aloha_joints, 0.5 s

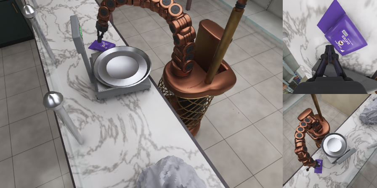R joints 0 5 33 14 -53 25 60, 504 -385 1036, 34 -2 -94, -94 4 -34, 0. Torso joints 562. Camera 732 736 1891, -26 -53 -80, -89 45 0
[0.005, 0.079, 0.578, 0.245, -0.928, 0.429, 1.054, 0.00, 0.562]

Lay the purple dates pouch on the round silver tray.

[0.038, 0.098, 0.601, 0.265, -0.943, 0.392, 1.060, 0.00, 0.562]
